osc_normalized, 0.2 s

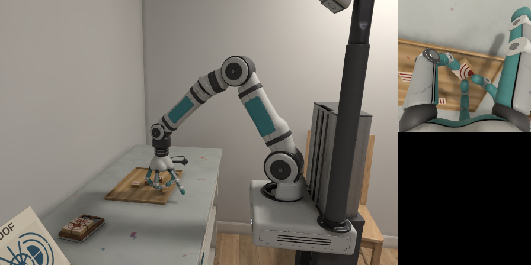R 534 -159 35, 0 0 -100, 69 72 0, 32, tips 0 -26 133, 107 -35 134, 12 19 133, -13 19 133, -107 -35 134. Base. Camera 222 977 566, 13 -96 -24, -99 -14 1

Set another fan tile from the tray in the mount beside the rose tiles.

[0.004, -0.002, 0.022, 0.000, 0.000, 0.000, 0.78, 0.000, 0.000, 0.000, -0.026, 0.008, 0.021, 0.000, 0.000, 0.000, 0.000, 0.000, 0.000, 0.024, 0.008, 0.019, 0.000, 0.000, 0.000]
